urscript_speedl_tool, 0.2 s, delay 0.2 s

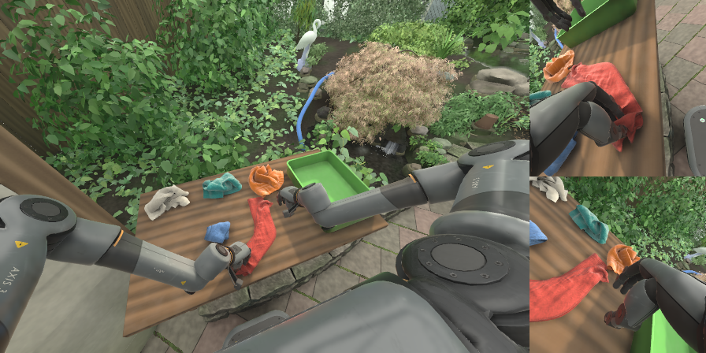R 86 614 395, 0 100 -1, -42 1 91, 45, tips 16 16 124, 26 77 125, 6 78 125, -15 78 121. L -92 725 212, -10 98 -14, -55 -17 -82, 9, tips 17 -34 123, 25 -59 125, 6 -60 125, -14 -59 121. Base. Camera 747, 0 73 68, 100 0 0

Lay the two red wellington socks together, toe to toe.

speedl(in_tool([0.000, 0.000, 0.000, 0.00, 0.00, 0.00]), a=5) # right
rq_move(135) # right
set_thumb([0.000, 0.000, 0.000]) # right
set_index([0.000, 0.000, 0.000]) # right
set_middle([0.000, 0.000, 0.000]) # right
set_ring([0.000, 0.000, 0.000]) # right
speedl(in_tool([0.004, 0.000, 0.002, -0.08, 0.01, 0.00]), a=5) # left
rq_move(255) # left
set_thumb([0.001, -0.006, 0.002]) # left
set_index([0.000, 0.000, 0.000]) # left
set_middle([0.000, 0.000, 0.000]) # left
set_ring([0.000, 0.000, 0.000]) # left
set_base([0.000, 0.000, 0.00])
